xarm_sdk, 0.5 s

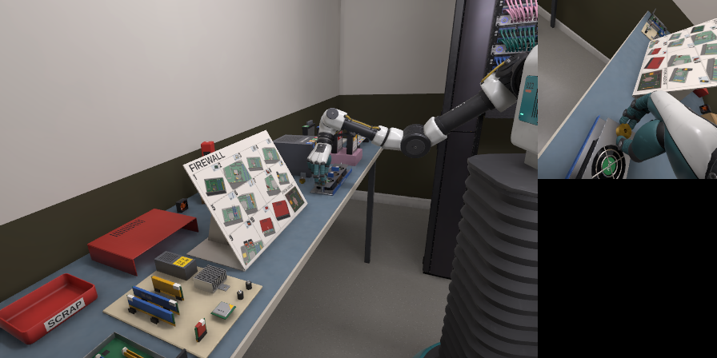R 571 -286 53, 0 -1 -100, 36 93 0, 18, tips 16 31 124, 24 64 125, 6 64 125, -10 43 56, -22 42 51. Base. Camera 563 857 479, 18 -92 -34, -98 -16 -6
arm.set_servo_cartesian([571.2, -285.5, 52.6, -179.8, 0.3, 158.8])
arm.set_gripper_position(157)
arm.move_thumb(15.8, 31.3, 123.6)
arm.move_index(23.8, 63.7, 124.5)
arm.move_middle(5.6, 64.5, 124.9)
arm.move_ring(-10.1, 43.1, 55.8)
arm.move_little(-21.9, 41.7, 50.6)
base.move(0.0, 0.0, 0.0)

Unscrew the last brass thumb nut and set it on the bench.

arm.set_servo_cartesian([571.4, -284.9, 53.2, -180.2, -0.1, 164.5])
arm.set_gripper_position(260)
arm.move_thumb(15.4, 24.1, 123.8)
arm.move_index(24.0, 70.3, 124.5)
arm.move_middle(5.5, 70.8, 125.0)
arm.move_ring(-10.2, 42.2, 57.7)
arm.move_little(-21.7, 41.2, 52.6)
